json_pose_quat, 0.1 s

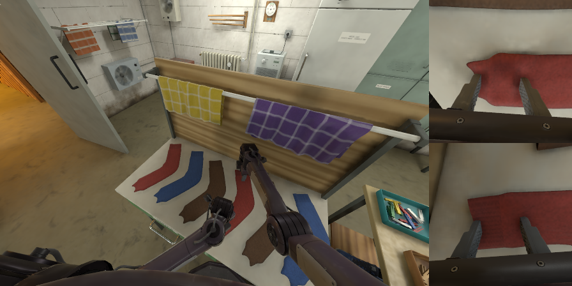R 610 -79 815, 1 0 -100, -99 -17 0, 53. L 327 15 814, 1 0 -100, 68 -73 0, 54. Base. Head 9 45. Camera 134 12 1524, 70 11 -70, 15 -99 0
{"right": {"position": [0.610, -0.079, 0.815], "rotation": [0.001, -0.764, 0.645, -0.002], "gripper": 0.053}, "left": {"position": [0.327, 0.015, 0.814], "rotation": [0.001, 0.931, 0.365, 0.003], "gripper": 0.054}, "base": [0.000, 0.000, 0.000], "head": [0.149, 0.779]}

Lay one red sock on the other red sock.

{"right": {"position": [0.610, -0.080, 0.813], "rotation": [0.000, -0.764, 0.645, -0.001], "gripper": 0.047}, "left": {"position": [0.327, 0.016, 0.810], "rotation": [0.002, 0.931, 0.365, 0.002], "gripper": 0.047}}
